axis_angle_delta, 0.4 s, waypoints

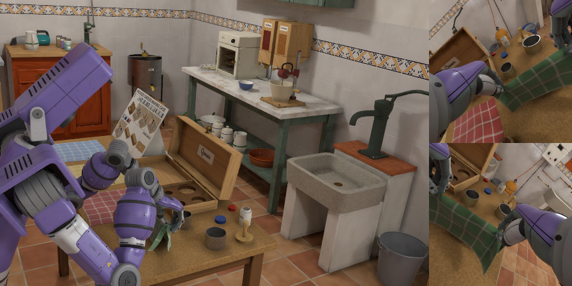R 459 -89 112, -1 0 -100, 100 1 -1, 0, tips 18 49 120, 21 62 126, 4 57 124, -12 55 121. L 458 90 113, 0 0 -100, -100 1 0, 0, tips 16 -57 121, 21 -70 125, 4 -66 125, -13 -63 122. Base. Camera -67 -1202 877, 49 80 -35, 87 -49 8

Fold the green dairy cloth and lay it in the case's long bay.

right position: 0.4 0.0 2.5; rotation: -0.49 -0.79 -0.37 0.1; thumb: 0.2 1.9 -1.0; index: -0.1 -2.0 -0.8; middle: 0.1 -0.6 -0.3; ring: 0.0 0.1 0.0
left position: 0.5 0.0 2.5; rotation: 0.73 -0.60 0.32 0.1; thumb: 0.3 -2.3 -1.3; index: -0.1 1.9 -0.6; middle: 0.0 0.7 -0.2; ring: 0.0 -0.1 0.0
base: 0.0 0.0 0.0
